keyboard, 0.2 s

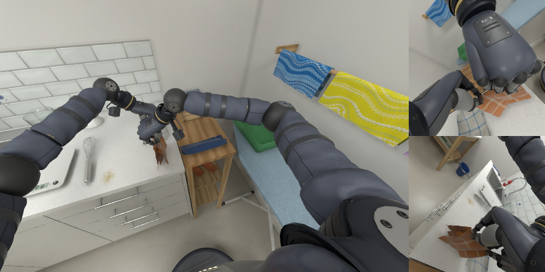R -197 422 376, -10 96 27, -94 0 -34, 0, tips 14 40 125, 17 53 126, 7 45 63, -10 43 56, -22 42 51. L -215 422 456, 0 100 0, -94 0 -34, 0, tips 15 -38 125, 16 -53 126, 6 -45 63, -10 -43 56, -22 -42 51. Base. Head -20 46. Camera 1493, 0 72 70, 100 0 0

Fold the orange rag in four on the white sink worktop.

R> d8 r2 w4 L> d9 r2 w5
